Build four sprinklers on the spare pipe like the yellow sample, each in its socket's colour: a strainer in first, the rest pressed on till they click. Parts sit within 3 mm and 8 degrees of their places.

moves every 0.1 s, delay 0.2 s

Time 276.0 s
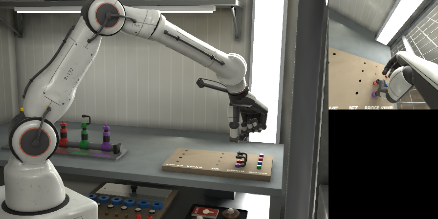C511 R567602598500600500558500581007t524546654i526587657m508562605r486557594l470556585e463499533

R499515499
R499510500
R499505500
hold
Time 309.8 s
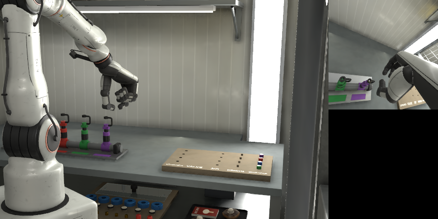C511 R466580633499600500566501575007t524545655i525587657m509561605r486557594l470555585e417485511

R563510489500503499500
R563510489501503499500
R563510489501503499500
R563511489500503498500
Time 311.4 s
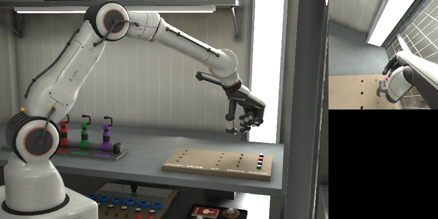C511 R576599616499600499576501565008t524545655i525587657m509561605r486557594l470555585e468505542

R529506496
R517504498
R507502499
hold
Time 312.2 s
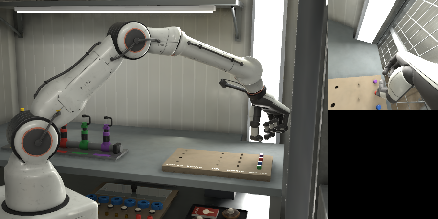C511 R590603613500600500578500563008t524545655i525587657m509561605r486557594l470555585e477514544

R497499501
hold
hold
hold
hold
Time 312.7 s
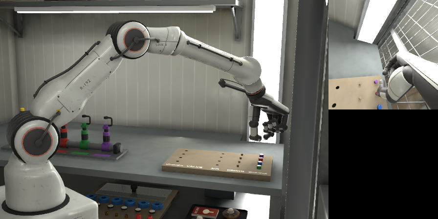C511 R589603614500600500578500563008t524545655i525587657m509561605r486557594l470555585e477513544

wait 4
R499508500
R499518500t500501500i500499500
R499525501
R499524501i500499499
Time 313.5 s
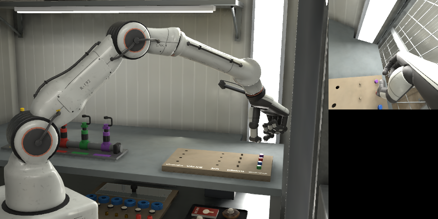C511 R589607614500600500578500563007t524546655i525587657m509561605r486557594l470555585e478515544

R499520500t500504499i500497499m500500499r500500499l500500499
R499515499t500502500i500499500m500500501r499500500l501500500
R500507499t500502499i500497499m500501500r500500499l500500499
Rt500499500i499500500m500501501r500500501l500500501
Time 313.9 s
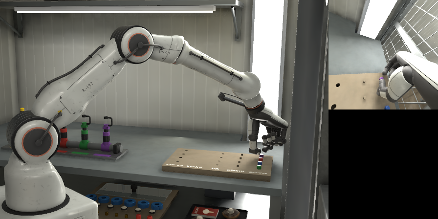C511 R589616614500600500577500563003t525549654i526585657m509561605r486557593l470555584e480517546

hold
Rt500501501i500498501
Rt500505500i501495500l501500500
Rt500505500i501495500
Rt500504500i501494500
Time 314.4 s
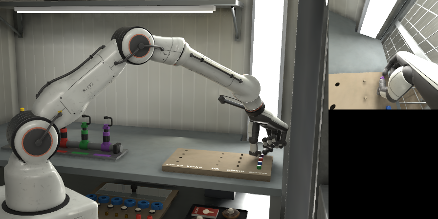C511 R590617614500600500578500563003t525549655i525584657m509562605r486557594l469555585e480517546

Rt500500499i500499499r500500499
Rt500503497i500496497m500500497r500501497l500501498
Rt501507496i501493496m500499495r500500496l501500496
Rt501509496i501492496r500500496l501501496
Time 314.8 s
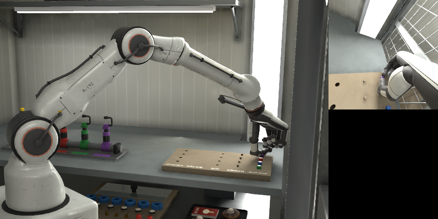C511 R590616614500600500578500563000t524551655i526580657m509562605r486557594l470555585e480517546

Rm500500495r500500496l501501496
Rt501510496m500500495r500500496l501501496
Rm500500496r500501496
Rm500500496r500501496l500501497
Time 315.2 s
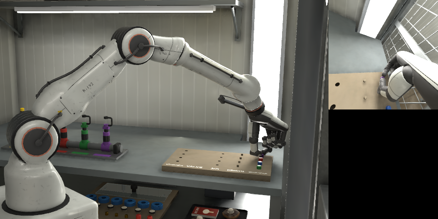C511 R590617614500600500578500563000t524551654i526580656m509562599r486557588l470557579e480517546

Ri502491496m500500496r500501496l500501497
R499499499m500500496r499501496l500501497
R499496499m500501496r499501497l500501497
R499492500
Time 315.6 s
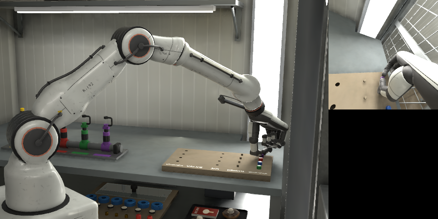C511 R590617614500600500578500563000t524551655i526580657m510562593r486558583l470558575e480517546

R499488500t502508496i501493496m500502498r500502498l500501498
R498485500t501505498i500495498
R493482500500499500500t501504498i500496498r500502499
R485479502500498500500l500500501
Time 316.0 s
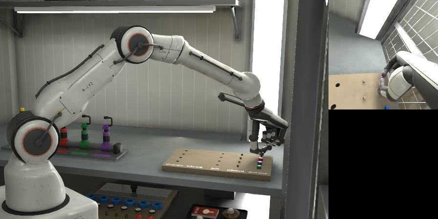C511 R589613614500600500578500563000t524551655i526580657m510564589r486560580l469559572e479516545

R470478504500496500500m500500501
R456478506499494500500t501505498
R445479508499493501500l501500500
R438482510500493501500t501506497i501494497m500500499
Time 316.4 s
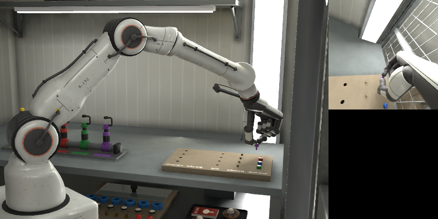C511 R580605616501600501575499566000t524551655i526580657m510564590r486561580l468560573e469507543

R436484510500492501500t501507497
R435484510499491501500t501508496i502493496
R437485510499492502500t501509496i502492496
R436485510500492502500
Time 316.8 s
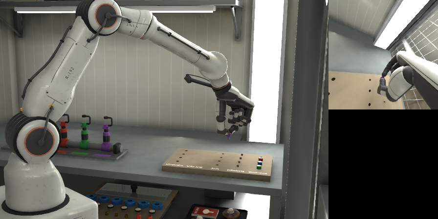C511 R554597620502600500567499574000t525551655i526580657m510564589r486561580l469560573e452495537

R436484510500491502500t501510495i501491495
R436484510500491502500
R436485510499492502500
R437485509499492502500
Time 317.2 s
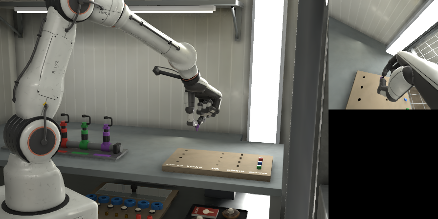C511 R526590625502600500557499582000t524551655i526580657m510564589r486561580l469560573e435488530

R436484510500492502500
R436484510500492502500
R436484510500492502500
R437485509500491502500
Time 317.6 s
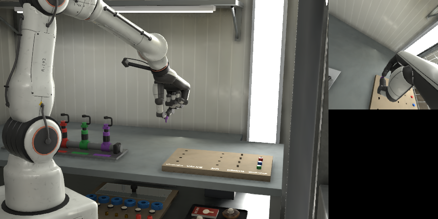C511 R498584629502600500547499588000t524551655i526580657m510564589r486561580l469560573e423485520

R436486509500491502500
R438487510500492502500
R443491509499493501500
R451494508500494501500
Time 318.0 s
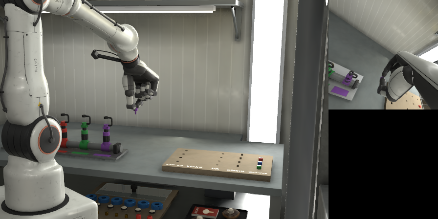C511 R470577633501600500536499593000t524551655i526580657m510564589r486561580l469560573e417485511

R464499505500496502500
R476502503
R488502502500499502500
R496500501
